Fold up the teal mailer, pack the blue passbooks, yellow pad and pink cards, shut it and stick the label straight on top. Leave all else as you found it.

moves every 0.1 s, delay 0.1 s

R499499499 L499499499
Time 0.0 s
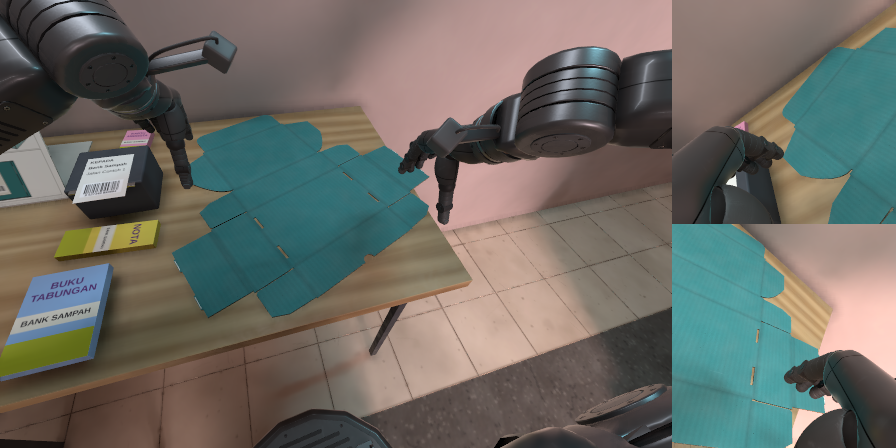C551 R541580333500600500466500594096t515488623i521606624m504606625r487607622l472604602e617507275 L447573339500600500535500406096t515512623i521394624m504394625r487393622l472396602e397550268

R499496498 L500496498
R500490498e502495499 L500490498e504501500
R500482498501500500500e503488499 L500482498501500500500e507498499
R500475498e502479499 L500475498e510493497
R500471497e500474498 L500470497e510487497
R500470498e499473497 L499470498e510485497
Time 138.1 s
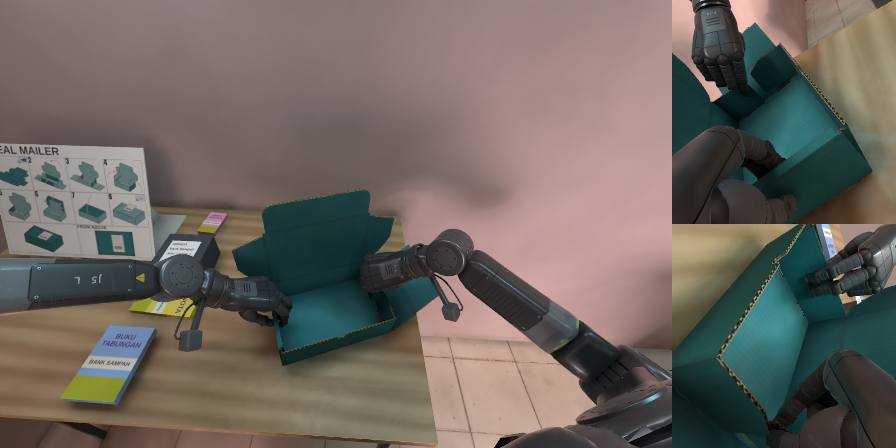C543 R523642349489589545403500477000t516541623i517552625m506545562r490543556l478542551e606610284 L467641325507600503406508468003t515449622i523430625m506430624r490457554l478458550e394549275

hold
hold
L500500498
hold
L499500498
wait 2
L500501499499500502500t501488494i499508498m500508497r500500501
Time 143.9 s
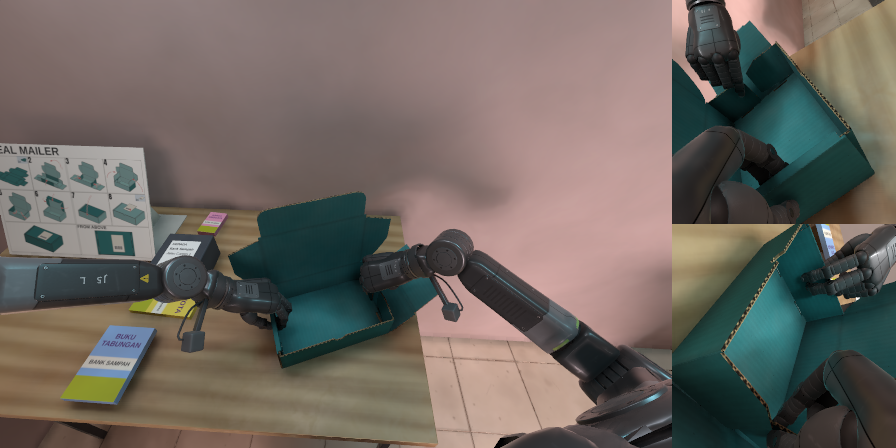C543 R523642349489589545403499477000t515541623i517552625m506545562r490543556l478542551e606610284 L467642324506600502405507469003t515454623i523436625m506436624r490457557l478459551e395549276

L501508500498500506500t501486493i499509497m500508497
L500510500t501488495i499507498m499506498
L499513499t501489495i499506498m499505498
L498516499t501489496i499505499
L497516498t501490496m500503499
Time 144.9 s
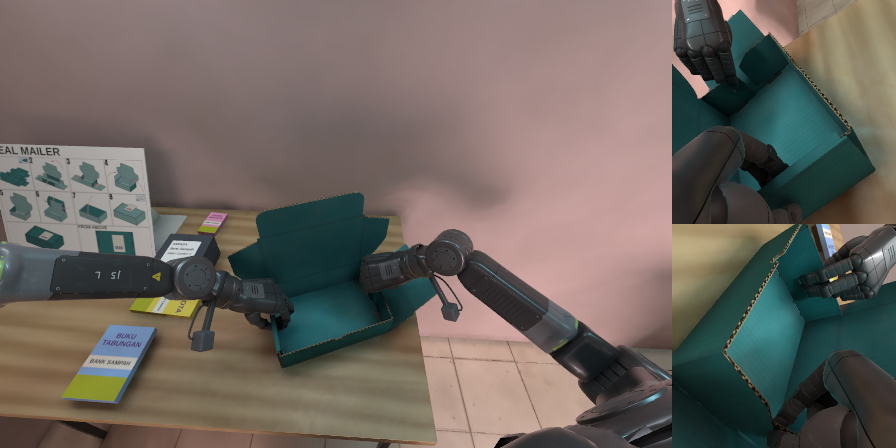C543 R522642349489588545403499477000t515541623i517552625m506545562r490543556l478542551e605610285 L468643326500600503405501469005t516458624i523438625m506438624r490456554l478459551e399546280

hold
Lt500495498i500501499m500501499r500500501
Lt500500499i500500499m500499500r500500501
Lt500501500i500499500r500500501
Lt500501499i500498500m500498500r500500501
Lt500501499i500497500m500497500
Lt500501499i500497500m500497500
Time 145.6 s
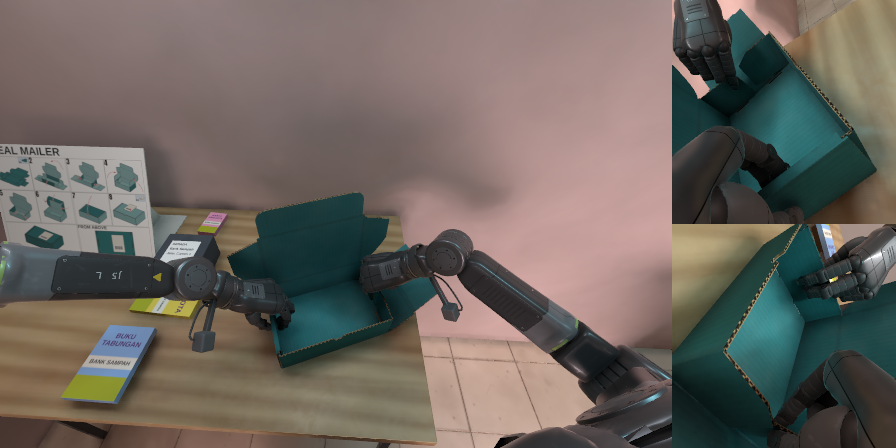C543 R522642349489588545403499477000t515541623i517552625m506545562r490543556l478542551e605610285 L468644326500600504405501469009t516461624i523437625m506437624r490457553l478459551e399546280

Lt499512501i500494501m500494501r500501506l500501501
Lt499515501r499502507l501502505
Lt499512501i500498501m500498501r499502513l500501504
Lt500504500i500501500m500501501l501501503
Lr500501512l500500502
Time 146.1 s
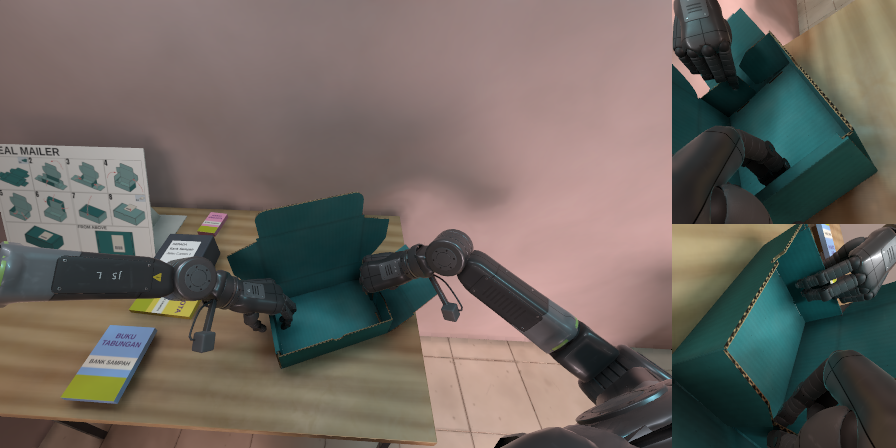C543 R522642349489588545403499477000t515541623i517552625m506545562r490543556l478542551e605610285 L468644326500600504405501469029t515475624i523430626m506430625r490459556l478460555e399546280

Lt500499500r500500512
Lr500500512l501500502
Lr500499513l501500502
Lr500498513
Lr499498513l500500502
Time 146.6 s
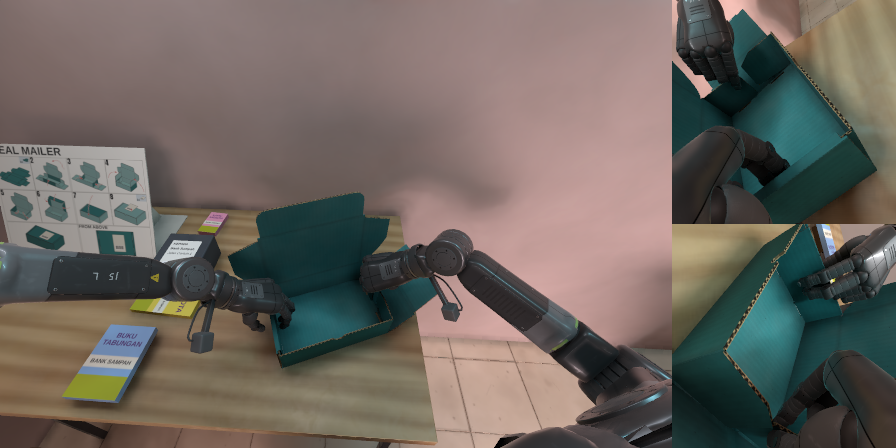C543 R523642349489588545403500477000t515541623i517552625m506545562r490543556l478542551e605610285 L467643326500600505405502468028t515475624i523431625m506432625r490462561l478461558e399545280

Lr499496513
L499516498t500497500i500503500m500503500r499496509
Rt509528486 L499512498t500495500i500505500m500505500r500497504
L500508498i500505500m500505500r500497503
L500503499t500496500i500505500m500506500r500498503
